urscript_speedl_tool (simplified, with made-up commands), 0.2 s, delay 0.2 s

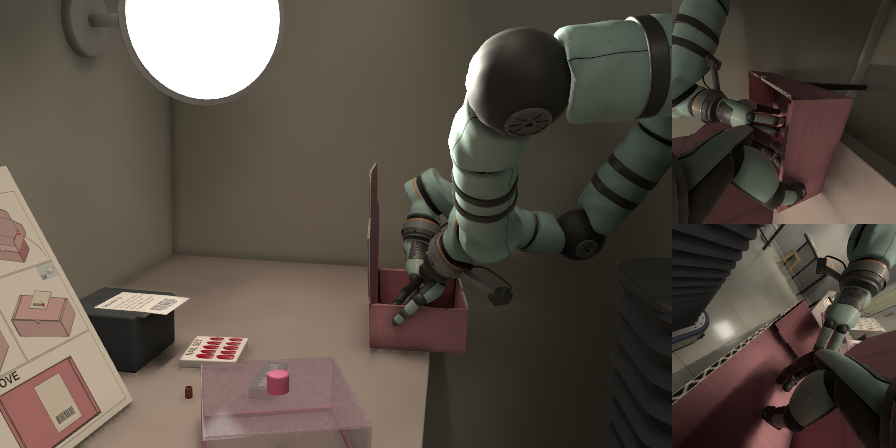R 129 323 1024, -17 98 8, -15 6 -99, 30, tips 12 18 104, 18 61 105, 4 61 105. L 98 293 919, -64 77 2, -11 -6 -99, 30, tips 13 -17 104, 18 -62 105, 4 -59 104. Base. Camera 1120, 0 17 98, 100 -3 0

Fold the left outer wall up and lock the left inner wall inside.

right: speedl(in_tool([0.000, 0.000, 0.000, 0.00, 0.00, 0.00]), a=5)
right: rq_move(131)
right: set_thumb([0.000, 0.000, 0.000])
right: set_index([0.000, 0.000, 0.000])
right: set_middle([0.000, 0.000, 0.000])
left: speedl(in_tool([0.005, 0.008, 0.021, -0.33, -0.15, 0.25]), a=5)
left: rq_move(235)
left: set_thumb([0.002, -0.021, -0.011])
left: set_index([0.000, 0.013, -0.006])
left: set_middle([0.000, 0.012, -0.005])
set_base([0.000, 0.000, 0.00])
